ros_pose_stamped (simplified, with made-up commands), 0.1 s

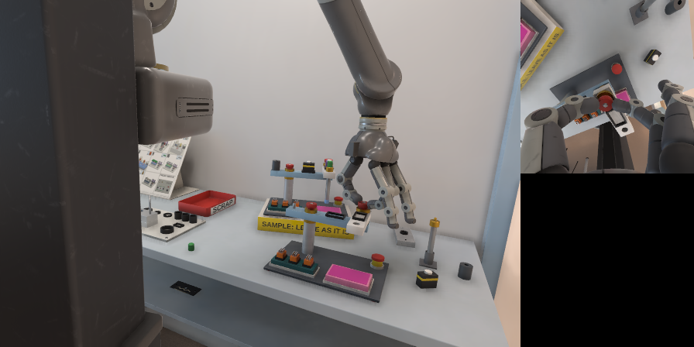R 428 -369 160, -2 -2 -100, -68 -73 3, 19, tips 0 -25 157, 30 95 177, 0 17 160, -30 94 177. Base. Camera -338 -290 385, 95 22 -21, 23 -97 4
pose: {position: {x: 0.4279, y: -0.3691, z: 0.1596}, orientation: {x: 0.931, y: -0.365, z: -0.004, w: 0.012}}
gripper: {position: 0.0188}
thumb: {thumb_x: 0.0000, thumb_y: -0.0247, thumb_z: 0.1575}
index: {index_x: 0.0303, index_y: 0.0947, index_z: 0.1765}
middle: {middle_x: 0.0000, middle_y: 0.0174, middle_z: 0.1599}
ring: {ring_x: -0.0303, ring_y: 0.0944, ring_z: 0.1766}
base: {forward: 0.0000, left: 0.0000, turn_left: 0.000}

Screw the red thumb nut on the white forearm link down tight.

pose: {position: {x: 0.4281, y: -0.3694, z: 0.1594}, orientation: {x: 0.941, y: -0.338, z: -0.003, w: 0.014}}
gripper: {position: 0.0039}
thumb: {thumb_x: 0.0000, thumb_y: -0.0115, thumb_z: 0.1517}
index: {index_x: 0.0303, index_y: 0.0943, index_z: 0.1767}
middle: {middle_x: 0.0000, middle_y: -0.0038, middle_z: 0.1479}
ring: {ring_x: -0.0303, ring_y: 0.0943, ring_z: 0.1767}
